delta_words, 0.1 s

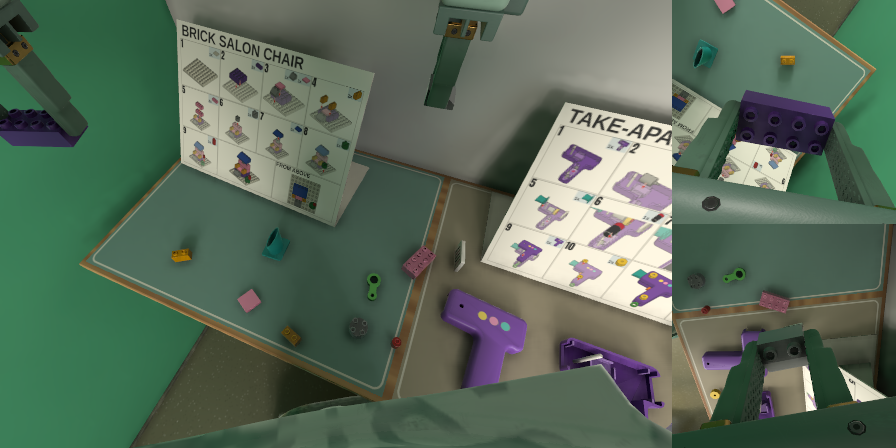R 115 194 305, 0 100 0, 27 0 96, 31. L -294 191 244, 0 100 0, -100 0 5, 63. Base. Head -9 57. Camera 546, 0 84 54, 100 0 0

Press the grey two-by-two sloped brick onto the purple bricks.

R near 1 tipaway 0 close 31 L near 1 tipaway 0 close 10 B480467476
